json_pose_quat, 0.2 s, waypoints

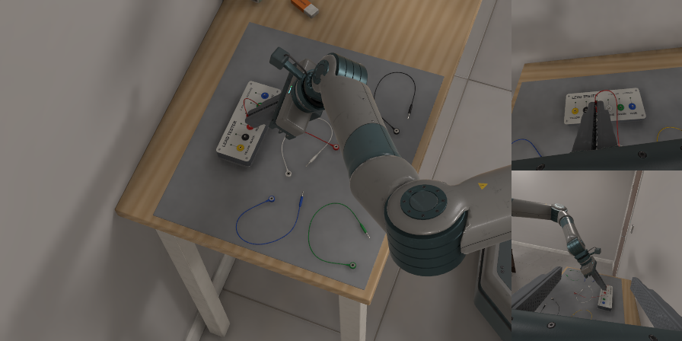R 700 -151 335, 4 97 -23, 100 -4 0, 128. L 777 166 68, 63 -7 -77, -10 -99 1, 3. Camera 459 905 1409, 19 -42 -89, -97 -23 -10
{"right": {"position": [0.700, -0.151, 0.335], "rotation": [0.429, -0.565, -0.545, -0.446], "gripper": 0.128}, "left": {"position": [0.777, 0.166, 0.068], "rotation": [0.021, 0.939, -0.048, 0.339], "gripper": 0.003}}

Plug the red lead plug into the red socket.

{"left": {"position": [0.777, 0.166, 0.062], "gripper": 0.000}}
